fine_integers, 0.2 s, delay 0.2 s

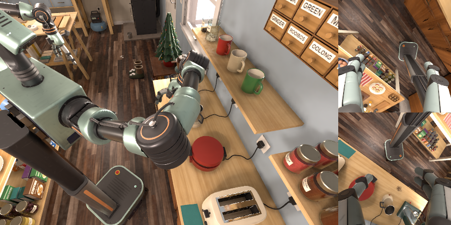R 332 -374 524, -27 30 -91, 8 95 29, 91, tips 0 -57 146, 12 51 147, -12 51 147. L 316 325 525, 0 0 -100, 0 -100 0, 126, tips 0 75 145, 12 -74 147, -12 -74 147. Camera -54 -640 1068, 53 35 -77, 56 -83 0
33214,-37352,52435,-583,-28225,-4312,9147,0,-5740,14559,1152,5117,14661,-1151,5117,14661,31622,32495,52532,-31407,3,46,12610,0,7515,14544,1151,-7410,14652,-1152,-7410,14652

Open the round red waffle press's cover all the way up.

35767,-38402,41011,-2778,-26579,-8234,6114,0,-4431,14551,1151,3146,14649,-1152,3146,14649,31346,32559,52581,-31415,8,14,12610,0,7515,14544,1151,-7410,14652,-1152,-7410,14652
